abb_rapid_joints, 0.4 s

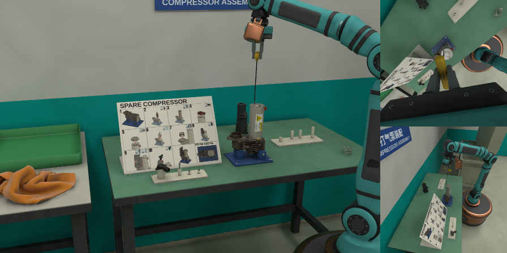R joints -20 -4 80 1 104 -120, 549 185 1192, 0 1 -100, -63 -78 -1, 17. Camera -814 1163 1444, 85 -42 -32, -44 -90 0
MoveAbsJ [-20.4,-4.4,79.8,0.7,104.3,-120.4], vmax, fine, tool0;
g_MoveTo 17.3;

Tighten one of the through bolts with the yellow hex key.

MoveAbsJ [-20.7,-4.1,79.7,0.2,104.9,-151.8], vmax, fine, tool0;
g_MoveTo 0.3;
